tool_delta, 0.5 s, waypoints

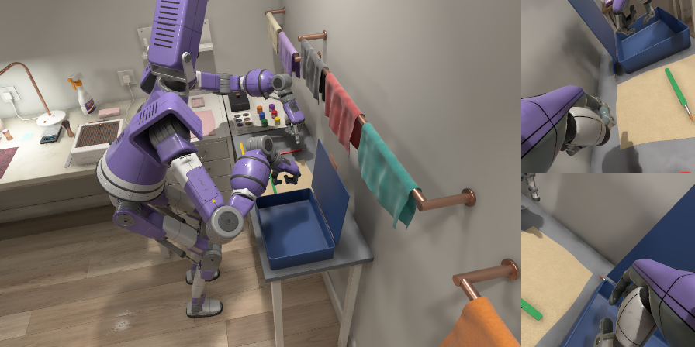R 33 914 992, -9 100 -2, 96 9 25, 11, tips 18 28 106, 17 65 107, 6 44 74, -10 40 66. L 81 914 1302, -1 100 0, -49 0 87, 0, tips 33 -78 95, 28 -106 124, 5 -40 64, -10 -38 59. Base. Camera 1757, -4 65 76, 100 6 0

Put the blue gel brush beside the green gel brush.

R500500500t500501500i500500500m500500500r500500499 L492386537500500519500t500499500i500495497m500500500r500500500 B500500500
